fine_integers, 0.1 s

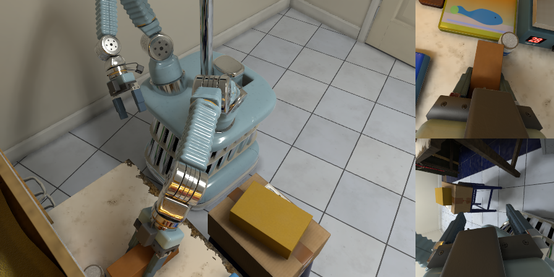R 364 59 697, 19 71 -68, 36 -69 -63, 94. L 656 533 794, 61 -1 -79, -1 -100 0, 54. Camera 743 838 1562, -43 -47 -77, -73 68 0
36379,5863,69707,-23247,-3418,-4053,9358,65603,53258,79410,29664,-204,10169,5400

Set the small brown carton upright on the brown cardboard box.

36351,5825,69741,-23243,-3417,-4062,9358,63910,53223,81499,29662,-208,10214,5180
